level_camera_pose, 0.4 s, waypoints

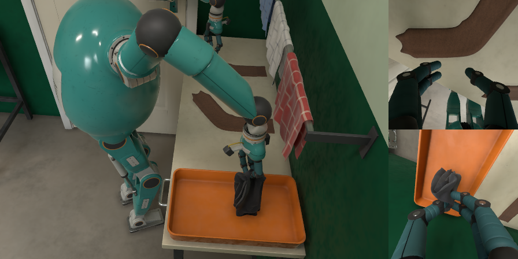R 197 777 581, 10 100 -1, -35 4 94, 0, tips 0 -14 145, 12 3 146, -12 1 147. L 126 869 1363, 1 100 -1, 48 -1 -88, 45, tips 0 32 146, 12 -31 147, -12 -31 147. Base. Camera 1760, 3 72 69, 100 -4 0
R549694395510600499465504594000t500500500i500500500m500500500 L531717591501600499548499412045t500500500i500500500m500500500 B500500500

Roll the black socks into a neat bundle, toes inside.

R551688392517599499445511583000t500523488i500484491m500482490 L531717591501600499548499412046
